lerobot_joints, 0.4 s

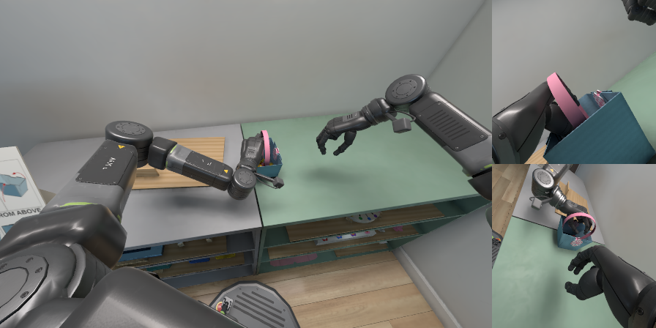R joints 88 23 -72 61 109 -80 -55, 570 -72 141, 0 0 -100, -2 100 0, 22, tips 15 28 125, 24 65 125, 6 65 125, -10 40 66, -21 39 60. L joints 84 41 -112 117 -17 -87 111, 561 164 86, 75 10 -65, -65 -8 -76, 24, tips 15 -28 124, 23 -66 126, 6 -66 125, -10 -40 66, -22 -39 59. Torso joints 280. Base. Head 22 44. Camera 95 31 510, 63 27 -73, 37 -93 -2
{"right_j1.pos": 88.3, "right_j2.pos": 23.4, "right_j3.pos": -72.2, "right_j4.pos": 61.2, "right_j5.pos": 108.5, "right_j6.pos": -79.8, "right_j7.pos": -54.8, "right_grip.pos": 23, "right_thumb_x.pos": 14.8, "right_thumb_y.pos": 28.2, "right_thumb_z.pos": 124.6, "right_index_x.pos": 24.0, "right_index_y.pos": 65.0, "right_index_z.pos": 125.2, "right_middle_x.pos": 6.2, "right_middle_y.pos": 65.4, "right_middle_z.pos": 125.3, "right_ring_x.pos": -9.6, "right_ring_y.pos": 40.2, "right_ring_z.pos": 65.8, "right_little_x.pos": -21.1, "right_little_y.pos": 39.4, "right_little_z.pos": 59.6, "left_j1.pos": 83.9, "left_j2.pos": 41.1, "left_j3.pos": -111.9, "left_j4.pos": 116.8, "left_j5.pos": -17.1, "left_j6.pos": -87.1, "left_j7.pos": 110.8, "left_grip.pos": 25, "left_thumb_x.pos": 14.8, "left_thumb_y.pos": -27.6, "left_thumb_z.pos": 124.3, "left_index_x.pos": 23.4, "left_index_y.pos": -66.3, "left_index_z.pos": 125.6, "left_middle_x.pos": 5.8, "left_middle_y.pos": -66.3, "left_middle_z.pos": 125.0, "left_ring_x.pos": -10.1, "left_ring_y.pos": -39.9, "left_ring_z.pos": 65.8, "left_little_x.pos": -21.7, "left_little_y.pos": -39.4, "left_little_z.pos": 59.4, "t1.pos": 279.5, "forward.pos": 0.0, "left.pos": 0.0, "turn_left.pos": 0.0, "pan.pos": 21.7, "tilt.pos": 43.8}

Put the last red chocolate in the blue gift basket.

{"right_j1.pos": 88.4, "right_j2.pos": 23.4, "right_j3.pos": -72.2, "right_j4.pos": 61.2, "right_j5.pos": 108.5, "right_j6.pos": -79.9, "right_j7.pos": -54.7, "right_grip.pos": 23, "right_thumb_x.pos": 14.9, "right_thumb_y.pos": 28.5, "right_thumb_z.pos": 124.6, "right_index_x.pos": 23.9, "right_index_y.pos": 64.7, "right_index_z.pos": 125.1, "right_middle_x.pos": 5.9, "right_middle_y.pos": 65.3, "right_middle_z.pos": 125.3, "right_ring_x.pos": -9.7, "right_ring_y.pos": 40.4, "right_ring_z.pos": 65.4, "right_little_x.pos": -21.7, "right_little_y.pos": 39.4, "right_little_z.pos": 59.1, "left_j1.pos": 80.1, "left_j2.pos": 39.5, "left_j3.pos": -106.5, "left_j4.pos": 120.5, "left_j5.pos": -23.0, "left_j6.pos": -103.5, "left_j7.pos": 117.7, "left_grip.pos": 25, "left_thumb_x.pos": 14.1, "left_thumb_y.pos": -27.9, "left_thumb_z.pos": 124.4, "left_index_x.pos": 23.4, "left_index_y.pos": -66.2, "left_index_z.pos": 125.6, "left_middle_x.pos": 5.7, "left_middle_y.pos": -66.3, "left_middle_z.pos": 124.9, "left_ring_x.pos": -10.2, "left_ring_y.pos": -39.9, "left_ring_z.pos": 65.8, "left_little_x.pos": -21.5, "left_little_y.pos": -39.3, "left_little_z.pos": 59.1, "t1.pos": 278.7, "forward.pos": -0.1, "left.pos": 0.0, "turn_left.pos": 0.0, "pan.pos": 21.7, "tilt.pos": 43.8}
